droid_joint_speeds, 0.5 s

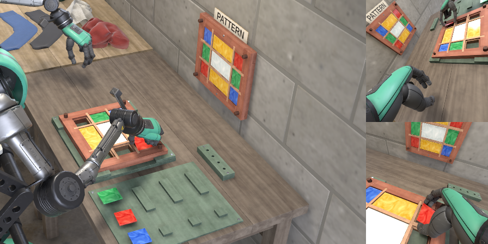R joints 25 40 -39 109 33 -55 54, 502 -95 48, 2 43 -90, 100 -1 1, 50, tips 15 14 124, 24 79 125, 6 78 125, -10 41 64, -22 39 58. L joints 24 80 -29 108 95 -51 -30, 453 323 116, 0 0 -100, -70 71 0, 26, tips 15 -26 125, 24 -67 126, 7 -67 125, -10 -40 66, -22 -39 59. Torso joints 290. Base. Camera -173 -1449 1159, 43 71 -57, 88 -48 7

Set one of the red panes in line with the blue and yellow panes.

[0.04, 0.11, 0.01, 0.08, 0.18, -0.02, -0.15, 0.32, 0.000, -0.012, 0.000, 0.000, 0.011, 0.000, 0.000, 0.014, 0.000, 0.000, 0.000, 0.004, 0.002, 0.000, 0.002, 0.00, 0.00, 0.00, 0.00, 0.00, 0.00, 0.00, 0.73, 0.000, 0.000, 0.000, 0.000, 0.000, 0.000, 0.000, 0.000, 0.000, 0.000, 0.000, 0.000, 0.000, 0.000, 0.000, 0.000, 0.000, 0.000, 0.000]
